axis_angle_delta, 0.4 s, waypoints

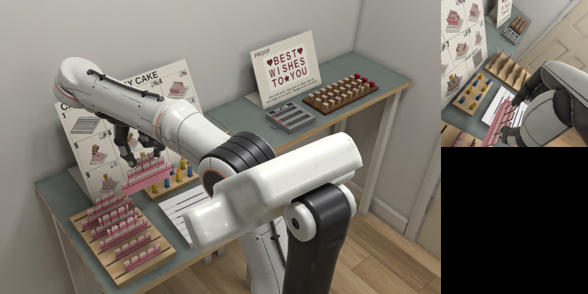R 616 -2 218, -3 1 -100, 0 -100 -1, 27, tips 21 33 177, 21 99 178, 9 64 89, -14 60 80, -31 60 72. Base. Camera -234 387 973, 63 -46 -62, -59 -81 0

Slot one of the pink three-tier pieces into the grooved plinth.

position: -6.6 -8.4 -5.2; rotation: -0.12 0.61 -0.78 2.4; gripper: 1.2; thumb: 0.1 0.9 -0.2; index: 0.1 -0.8 -0.2; middle: 0.0 0.0 0.0; ring: 0.0 0.0 0.0; little: 0.1 0.0 0.0
base: 0.0 0.0 0.0
